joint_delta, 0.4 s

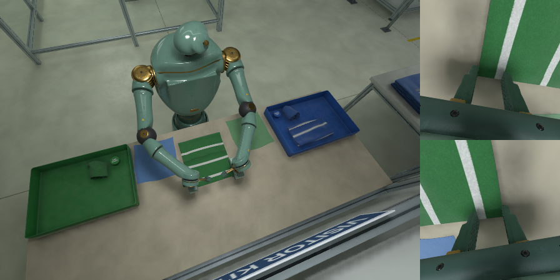R joints 86 16 -84 51 116 -106 -21, 611 -159 33, -10 1 -99, 99 -2 -10, 36. L joints 85 3 -79 38 111 -107 -23, 618 88 34, -10 -1 -99, -99 3 10, 36. Torso joints 276. Base. Camera 879 -190 1094, -42 19 -89, 33 94 4

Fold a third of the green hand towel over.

R500496501491494504494500 L501493500488493506491500 B500500500
